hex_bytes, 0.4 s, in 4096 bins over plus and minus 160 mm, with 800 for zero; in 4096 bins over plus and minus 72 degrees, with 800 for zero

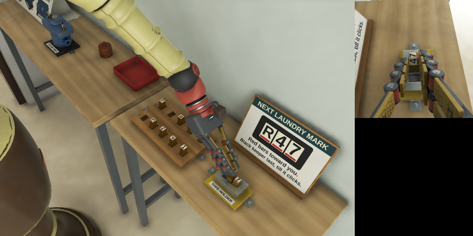R 141 708 468, 46 72 -52, -75 0 -67, 17. Camera 801, 0 74 67, 100 0 0

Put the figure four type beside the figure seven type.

7CF7FD83780481D805EE0
